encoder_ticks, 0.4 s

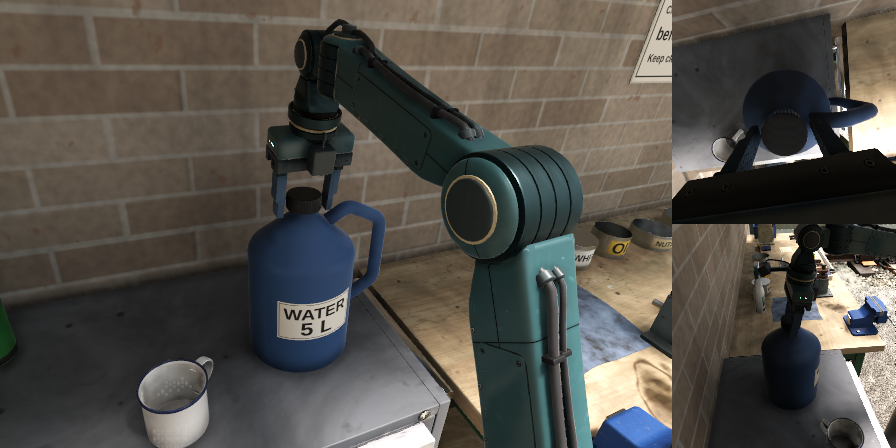R joints -3 20 65 2 84 -2, 503 23 262, 18 1 -98, 5 -100 0, 68. Camera -43 244 548, 78 -40 -47, -42 -91 7
2014,2281,2788,2070,3008,2027,68

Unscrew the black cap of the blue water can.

2018,2379,2598,2055,3210,2042,68
